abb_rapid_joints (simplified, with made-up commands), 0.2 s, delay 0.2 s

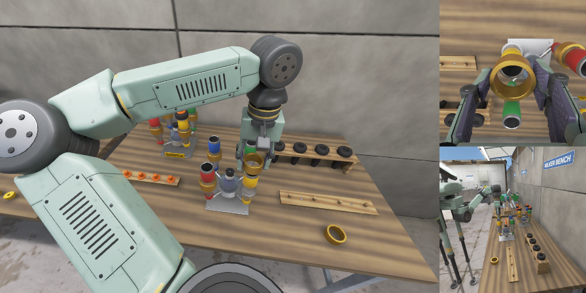R joints -66 114 61 124 54 98 113, 552 -34 265, 1 0 -100, 0 100 0, 55. Torso joints 616. Base. Head 8 42. Camera 239 12 593, 74 10 -67, 14 -99 0
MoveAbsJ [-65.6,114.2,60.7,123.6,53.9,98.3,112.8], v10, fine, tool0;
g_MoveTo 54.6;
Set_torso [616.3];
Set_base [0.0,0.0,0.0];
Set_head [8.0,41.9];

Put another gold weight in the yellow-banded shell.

MoveAbsJ [-65.5,113.8,61.4,124.4,54.6,97.4,112.3], v20, fine, tool0;
g_MoveTo 46.4;
Set_base [0.1,0.0,0.0];
